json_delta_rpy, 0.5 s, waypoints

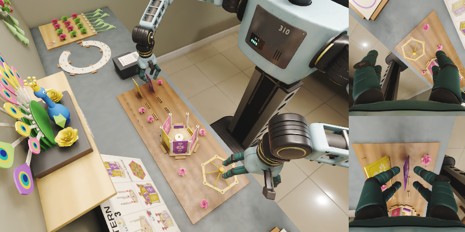R 449 -327 115, 0 0 -100, -100 0 0, 26, tips 18 -21 131, 19 21 131, -19 21 131, -19 -21 131. L 442 293 250, 0 0 -100, 74 -67 0, 112, tips 19 66 131, 19 -66 131, -19 -66 131, -19 66 131. Base. Camera 709 322 789, -30 -47 -83, -85 53 0

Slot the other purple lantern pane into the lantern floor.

{"right": {"position": {"x": -0.3, "y": -0.6, "z": -3.6}, "rotation": {"roll": 0.3, "pitch": -0.1, "yaw": -0.6}, "grip": 0.08, "thumb": {"thumb_x": 0.0, "thumb_y": 9.2, "thumb_z": 0.0}, "index": {"index_x": 0.0, "index_y": -8.7, "index_z": 0.0}, "middle": {"middle_x": 0.0, "middle_y": -6.9, "middle_z": 0.0}, "ring": {"ring_x": 0.0, "ring_y": 6.8, "ring_z": 0.0}}, "left": {"position": {"x": -0.1, "y": 0.0, "z": 0.1}}, "base": {"forward": -0.6, "left": 0.1, "turn_left": 0.0}}
